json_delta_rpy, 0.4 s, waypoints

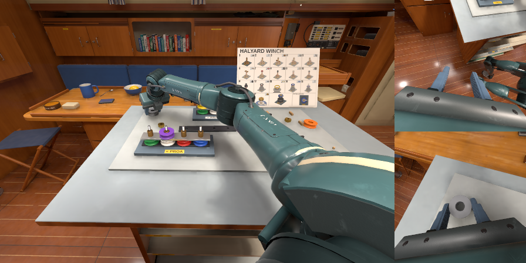R 744 -335 38, 59 -8 -81, -13 -99 0, 48. L 420 280 172, 22 -55 -81, -93 -37 0, 50. Base. Head -40 33. Camera 98 -57 369, 64 -54 -55, -64 -77 0

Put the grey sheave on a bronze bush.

{"right": {"position": {"x": -157.0, "y": -9.6, "z": 53.6}, "rotation": {"roll": 0.2, "pitch": 0.6, "yaw": 7.5}, "grip": 0.35}, "left": {"position": {"x": -0.7, "y": -0.2, "z": 0.6}, "rotation": {"roll": 0.1, "pitch": 0.0, "yaw": 0.0}}, "base": {"forward": -0.1, "left": 0.0, "turn_left": 0.0}}
